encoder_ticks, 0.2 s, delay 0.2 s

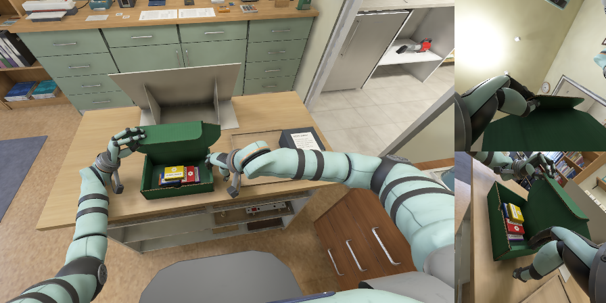R joints 46 41 -63 119 48 -71 64, 404 -26 934, 9 7 -99, 74 66 12, 53, tips 13 7 105, 18 72 106, 4 72 105. L joints 22 8 16 68 165 -103 -68, 484 176 1038, 38 -93 3, 6 -1 -100, 0, tips 19 -38 102, 18 -49 107, 3 -53 107. Torso joints 329. Base. Head -8 50. Camera 90 -10 1451, 60 -9 -79, -14 -99 1
2576,2519,1326,3400,2589,1240,2775,53,13,7,105,18,72,106,4,72,105,2299,2143,2234,2819,3920,880,1271,0,19,-38,102,18,-49,107,3,-53,107,329,0,0,2048,1958,2616

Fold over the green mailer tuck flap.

2578,2518,1324,3394,2595,1241,2772,52,13,6,105,18,72,106,3,72,105,2305,2146,2232,2802,3916,876,1270,0,19,-60,90,15,-24,96,5,-34,98,328,0,0,2048,1959,2615
